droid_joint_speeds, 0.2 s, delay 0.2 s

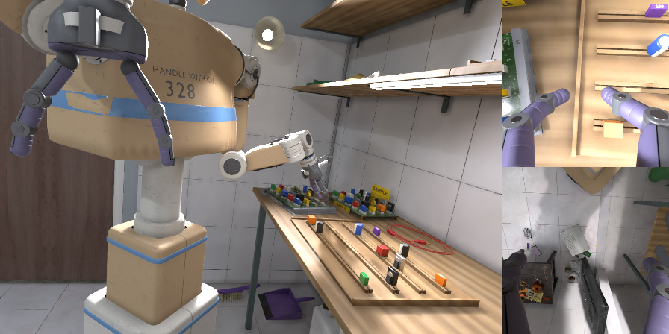R joints 150 59 -121 143 -81 34 129, 241 -343 1139, 0 0 -100, 77 64 0, 126, tips 0 -74 146, 0 74 147. L joints -7 1 31 124 57 -87 46, 261 546 903, 37 36 -86, 69 -72 -1, 34, tips 0 26 146, 0 -25 146. Torso joints 590. Base. Camera 546 -554 1204, -47 86 -19, 86 49 11

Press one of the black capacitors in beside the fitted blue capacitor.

[-0.02, 0.00, -0.01, -0.01, 0.01, -0.02, -0.01, 0.00, 0.000, 0.000, 0.000, 0.000, 0.000, 0.000, -0.41, 1.46, -1.65, 0.17, -0.28, 0.03, 2.47, 0.73, 0.000, 0.000, 0.000, 0.000, 0.000, 0.000, 0.004, 0.000, 0.000, 0.00]
